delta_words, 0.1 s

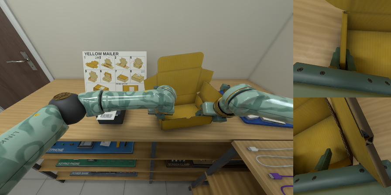R 281 351 323, 5 85 52, 100 1 -10, 60. L 66 386 362, 4 88 48, 100 -1 -7, 13. Base. Head 0 37. Camera 411, 0 60 80, 100 0 0

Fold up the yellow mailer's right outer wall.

R up 27 near 15 tipaway 0 close 1 L right 1 down 3 near 1 tipaway 1 cw 1 close 13 B500500500
